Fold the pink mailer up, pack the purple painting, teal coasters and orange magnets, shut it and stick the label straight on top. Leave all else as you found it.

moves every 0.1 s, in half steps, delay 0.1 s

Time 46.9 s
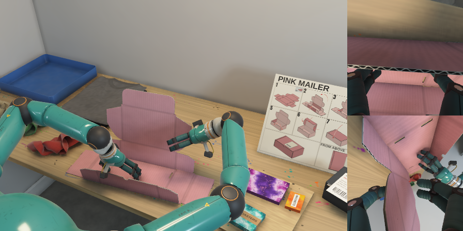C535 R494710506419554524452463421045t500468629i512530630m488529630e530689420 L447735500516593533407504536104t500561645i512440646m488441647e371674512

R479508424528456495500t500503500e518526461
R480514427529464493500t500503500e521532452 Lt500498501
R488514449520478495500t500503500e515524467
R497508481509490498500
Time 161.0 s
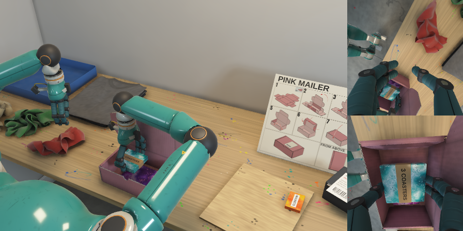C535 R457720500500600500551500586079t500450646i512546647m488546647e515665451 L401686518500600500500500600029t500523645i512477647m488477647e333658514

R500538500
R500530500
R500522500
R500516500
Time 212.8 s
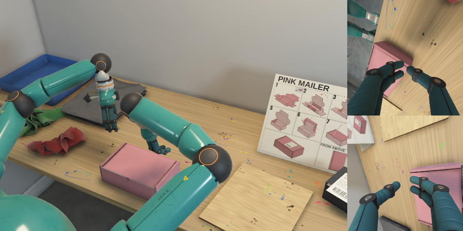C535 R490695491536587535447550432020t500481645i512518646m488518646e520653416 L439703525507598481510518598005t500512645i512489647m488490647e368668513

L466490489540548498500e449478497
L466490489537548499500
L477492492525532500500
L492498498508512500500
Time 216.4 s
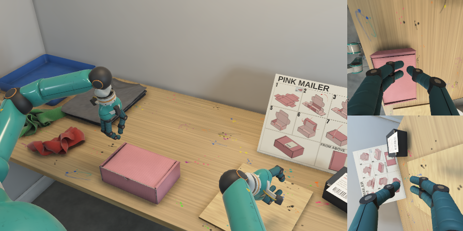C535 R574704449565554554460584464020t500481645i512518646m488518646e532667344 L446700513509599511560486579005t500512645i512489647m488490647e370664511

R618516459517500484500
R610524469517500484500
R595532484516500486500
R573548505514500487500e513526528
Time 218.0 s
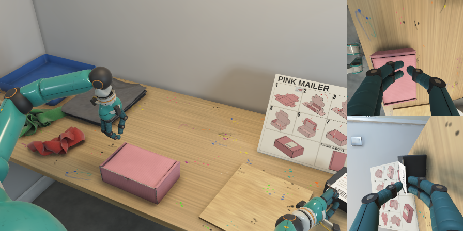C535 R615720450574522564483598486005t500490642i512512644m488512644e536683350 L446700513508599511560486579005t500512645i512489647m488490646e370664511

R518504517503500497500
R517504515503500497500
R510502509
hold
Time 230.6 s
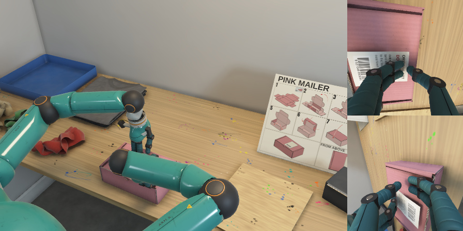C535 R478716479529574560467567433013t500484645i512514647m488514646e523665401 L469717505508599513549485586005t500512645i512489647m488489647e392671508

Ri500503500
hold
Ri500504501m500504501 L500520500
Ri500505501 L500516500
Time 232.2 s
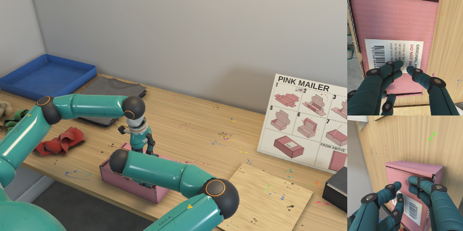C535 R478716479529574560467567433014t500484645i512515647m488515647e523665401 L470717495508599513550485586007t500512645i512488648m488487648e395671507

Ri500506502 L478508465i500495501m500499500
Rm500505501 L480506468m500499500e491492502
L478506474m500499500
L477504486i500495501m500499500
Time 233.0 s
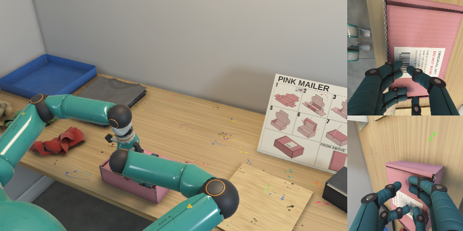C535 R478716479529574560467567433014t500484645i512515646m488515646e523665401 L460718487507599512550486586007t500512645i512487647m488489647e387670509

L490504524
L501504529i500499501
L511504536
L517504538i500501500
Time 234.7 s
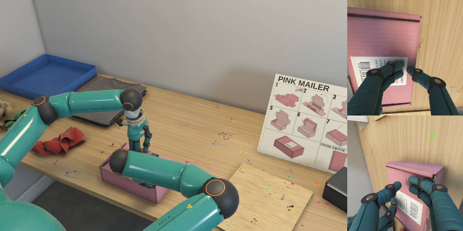C535 R478716479529574560467567433014t500484645i512515646m488515647e523665401 L467717508507599512550486586005t500512645i512490646m488490646e390672508

R503506505t500482500i500533500m500531499 L499484504t500522500i500470500m500474500
R501508502i500533499m500531499 L496472501i500475499m500477499e497480497
R501512498i500531499m500529499 L485458502i500490500m500490500e488474499
R501514498i500529499m500526500 L470444503i500501500m500498500e475472502
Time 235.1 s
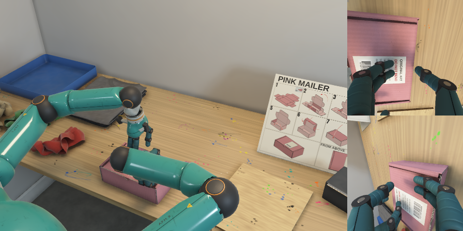C535 R479714481530574561467568434046t500465645i512528645m488529644e523665401 L467713508507599512550486586053t500533646i512462647m488464647e389668508

R501506498i500528500m500525500 L450440510m500502500e459472506
R499492496i500525500m500522501 L426450516m500502500e433478511
R507474489 L403458524e408482513
R519460484i500515500m500512501 L387464528
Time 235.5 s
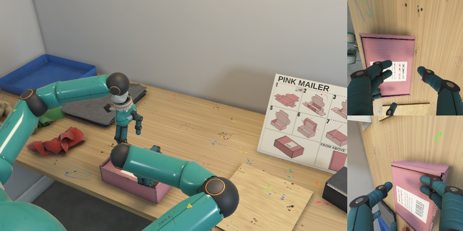C535 R479712481529574560467567433061t500464645i512542645m488543645e522663401 L456702510507599512550486586053t500535646i512465647m488465647e380664509

R541446471i500502501m500497501 L379468528
R566434455i500485502m500484501 L376470530
R583432443i500480501m500482501 L378470530
R592430439i500482500m500486500e527478383 L378470530e391492475
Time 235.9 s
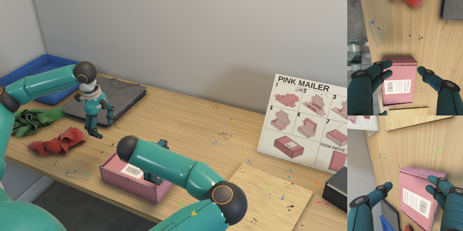C535 R487701475529574560467567433069t500464645i512553646m488549646e527659389 L431695516508599512550486586053t500535646i512465647m488465647e356663510

R575444451 L403478522
R535472476 L454490511
Rm500498500
hold
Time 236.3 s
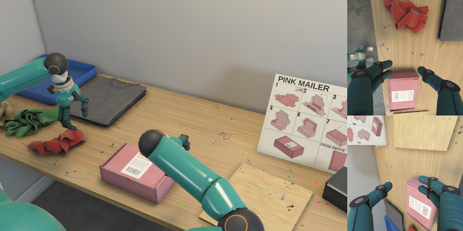C535 R502690465529574560467567433054t500464645i512535646m488535646e531656371 L411690520508599512550486586053t500535646i512465647m488465647e339662506

hold
hold
hold
R499500498
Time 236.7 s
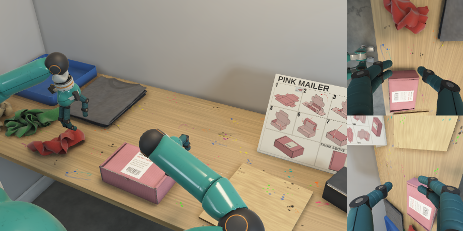C535 R502690466529574560467567433053t500464645i512535646m488534646e530656371 L412690520507599512550486586053t500535646i512465647m488465647e339662506

hold
hold
hold
hold
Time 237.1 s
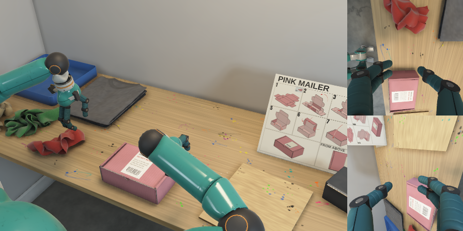C535 R502690465529574560467567433053t500464645i512535646m488534646e530656371 L412690520507599512550486586053t500535646i512465647m488465647e339662506

hold
hold
hold
hold
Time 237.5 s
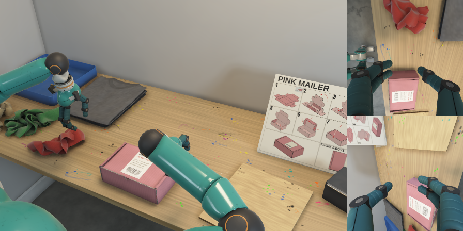C535 R502690465529574560467567433053t500464645i512535646m488534646e530656371 L412690520507599512550486586053t500535646i512465647m488465647e339662506

hold
hold
hold
hold
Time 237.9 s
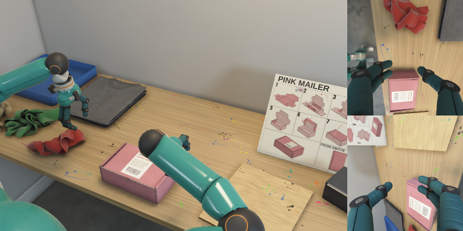C535 R502690465529574560467567433053t500464645i512535646m488534646e530656371 L412690520507599512550486586053t500535646i512465647m488465647e339662506

done
